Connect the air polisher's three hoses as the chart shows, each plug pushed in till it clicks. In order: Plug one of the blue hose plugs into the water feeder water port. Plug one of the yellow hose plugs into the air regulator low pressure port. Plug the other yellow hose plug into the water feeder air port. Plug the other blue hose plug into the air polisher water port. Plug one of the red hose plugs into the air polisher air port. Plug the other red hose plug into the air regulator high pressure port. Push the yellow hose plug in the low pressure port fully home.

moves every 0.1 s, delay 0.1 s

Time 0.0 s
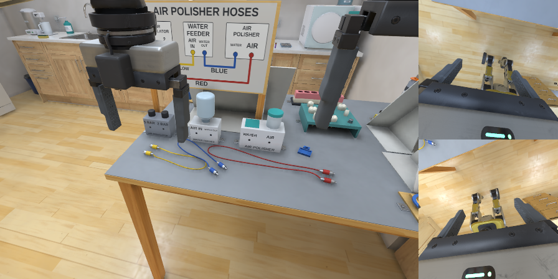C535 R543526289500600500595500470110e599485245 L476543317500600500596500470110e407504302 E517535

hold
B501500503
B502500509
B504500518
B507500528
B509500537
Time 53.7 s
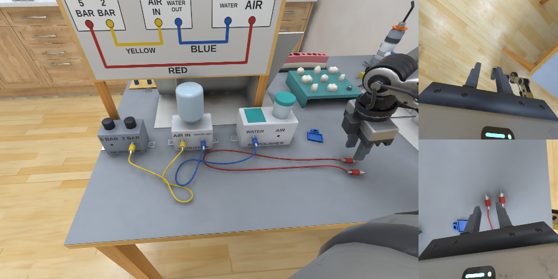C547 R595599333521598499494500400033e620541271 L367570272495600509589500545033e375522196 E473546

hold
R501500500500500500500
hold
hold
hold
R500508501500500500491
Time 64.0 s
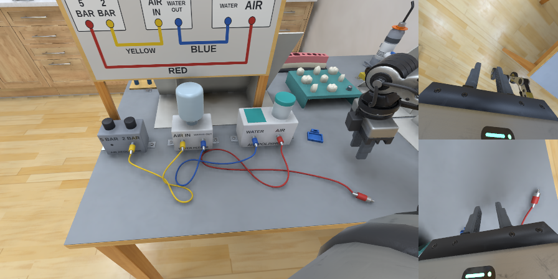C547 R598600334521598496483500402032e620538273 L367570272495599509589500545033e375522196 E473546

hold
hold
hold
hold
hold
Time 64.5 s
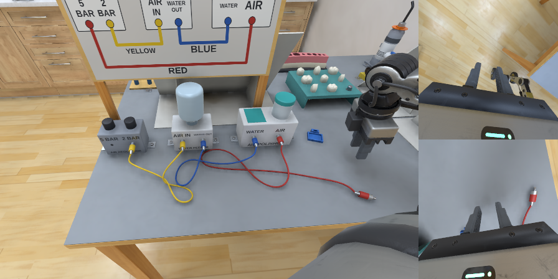C547 R598600334521598496483500402032e620538273 L367570272495599509589500545033e376522196 E473546

hold
hold
hold
hold
hold
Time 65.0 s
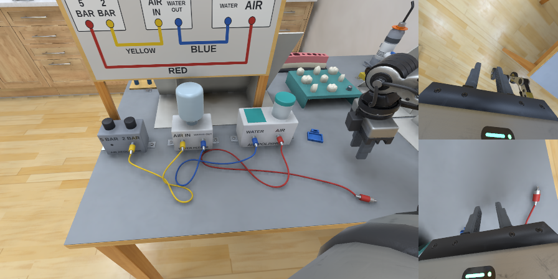C547 R598600334521598496483500402032e620538273 L367570272495599509589500545033e376522196 E473546

hold
hold
R497497488500503500500
R494494475500506500500e503509481
R492493463500510500500e503512473
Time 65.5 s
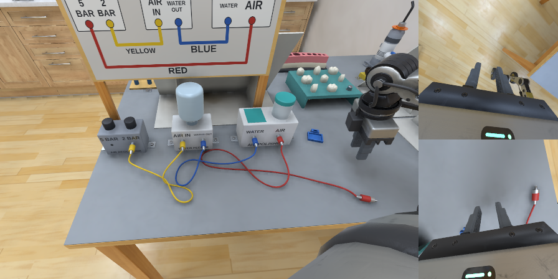C547 R597599331521598496480500402032e621540269 L367570272495600509589500545033e376522195 E473546

R490494457500513500500e503505470
R491498460500512500500e503496472
R493503467499510500500
R494505477499507500500
R496506484499504500500
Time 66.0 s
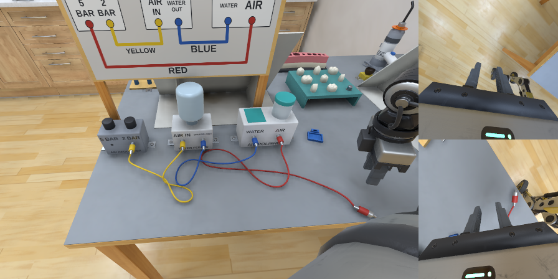C547 R593598311520598492460500408032e622540256 L367570272495599509589500545033e376522196 E473546

R498505490500502500500
R499503494500501500500
R499502497
hold
hold
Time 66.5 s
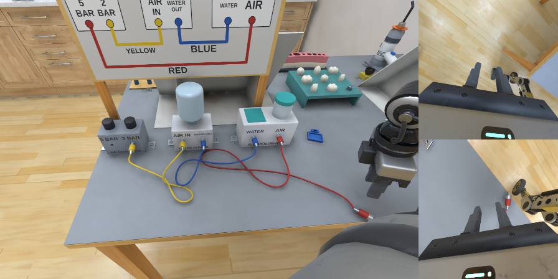C547 R591600307520598491458500409032e622540253 L367570272495599509589500545033e376522196 E473546

hold
hold
hold
hold
hold
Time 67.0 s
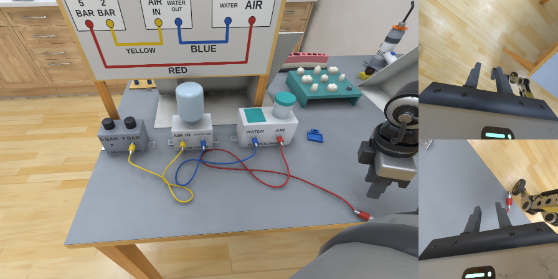C547 R591600307520598491458500409032e622540253 L367570272495599509589500545033e376522196 E473546

R499502493500503500516
R497506486500507500500
R496511480500512500500e499505484
R496514478500514500500e498505483
R497516484500511500500e499503488
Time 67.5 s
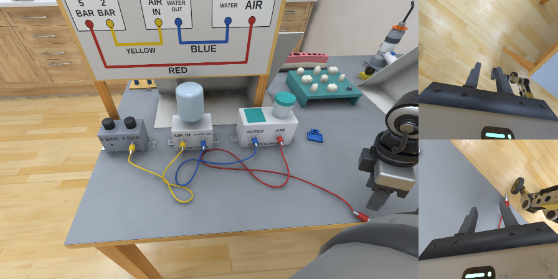C547 R590603300519598488446500416048e621541247 L367570272495599509589500545033e376522196 E473546

R498516491500505500500e499502496
R499513496
R502514500500501500500
hold
R501502501501500500460
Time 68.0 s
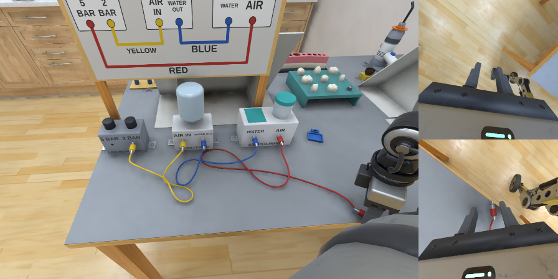C547 R589609297517598486440499420048e621542247 L367570272495600509589500545033e375522195 E473546

R501502501500500500460
R501502501500500500460
R500502499500500500486
hold
hold
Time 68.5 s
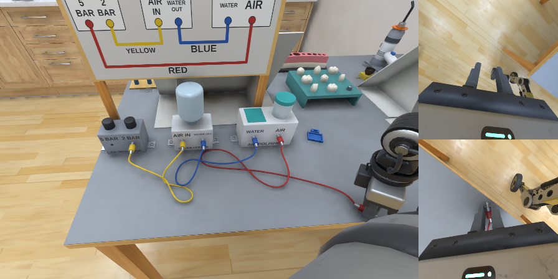C547 R590609297517598487439500420014e621542247 L367570272495599509589500545033e376522196 E473546

R500500499500499500510
R499499499500499500508
R497499501
R496499503
R497501503
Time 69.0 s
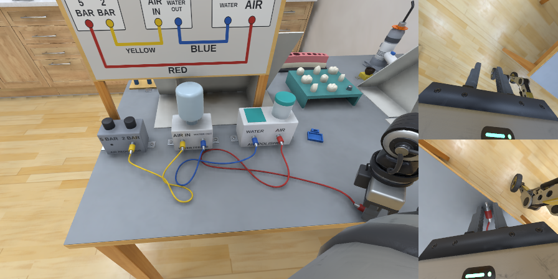C547 R589609297517598487440500420022e621542248 L367570272495599509589500545033e376522196 E473546

R498502502
hold
hold
R499502501500500500478
hold
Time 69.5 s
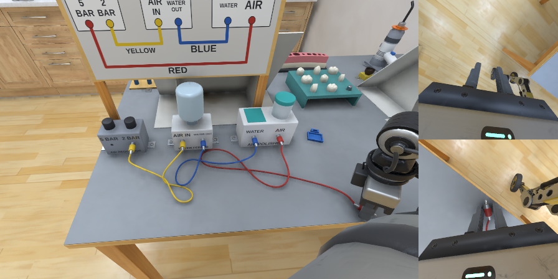C547 R588609298518598487440500420019e622542249 L367570272495599509589500545033e376522196 E473546

hold
hold
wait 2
R500500501500500501510
R500499501500500501508
R499499501
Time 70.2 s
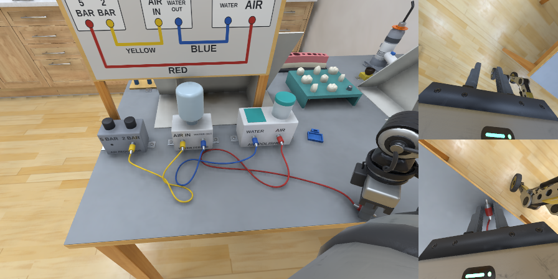C547 R588609298517598487440499420022e622542249 L367570272495600509589500545033e375522196 E473546

R498499501
R498501502
R499503501
hold
hold
R500502500500500500478
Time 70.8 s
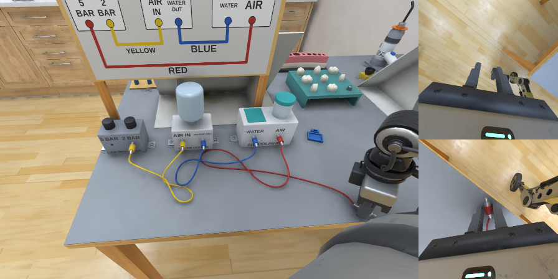C547 R587609298517598487440500420022e622541250 L367570272495599509589500545033e376522196 E473546

hold
hold
hold
hold
hold
R500489499494499504500
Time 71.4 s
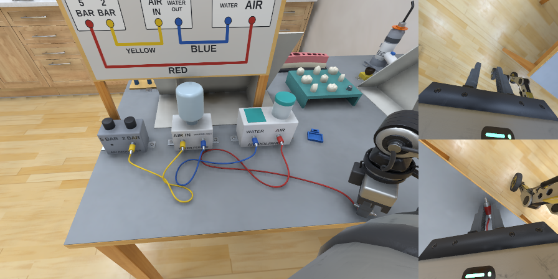C547 R587609299517598487440500420013e622541250 L367570272495599509589500545033e376522196 E473546

R497476500488498507500e502490513
R485464501488493506500e502480528
R469460503490487504500e501477542
R453472504491483501500
R443487505493481499500
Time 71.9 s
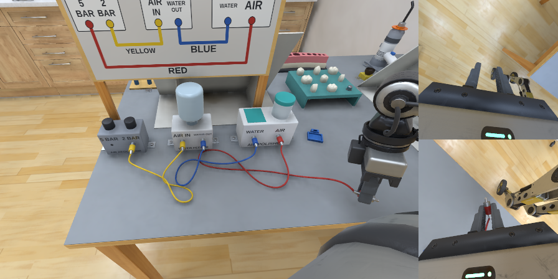C546 R575593300513595471456479413013e622533269 L367570272495599509589500545033e375522196 E473546

R441496505496479498500
R440499505499478498500
R441500505501477498500
R441500506503476499500e438490567
R442500506505475501500e435489555
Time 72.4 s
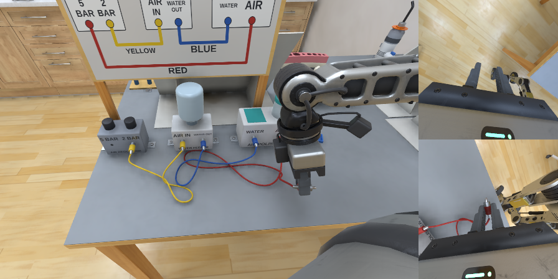C547 R542592303530593478495479402013e597529312 L367570272495599509589500545033e375522195 E473546

R442500506507474504500e435490542
R443500506508473506500
R443501506508473508500
R443501506507473508500
R443500506505473507500
